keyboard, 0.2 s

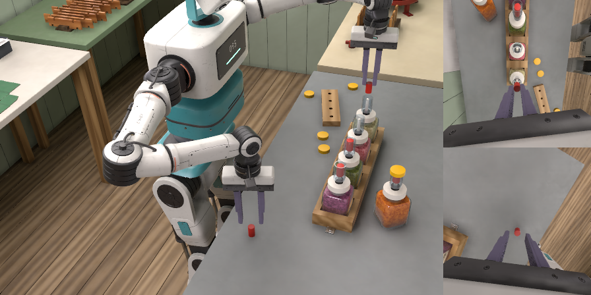R -1 1031 1034, 0 100 0, -99 0 10, 44. L 382 854 1411, 0 100 0, -96 0 26, 18. Base. Camera 1096, -5 61 79, 100 8 0

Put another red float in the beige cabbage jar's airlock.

L> f4 x18
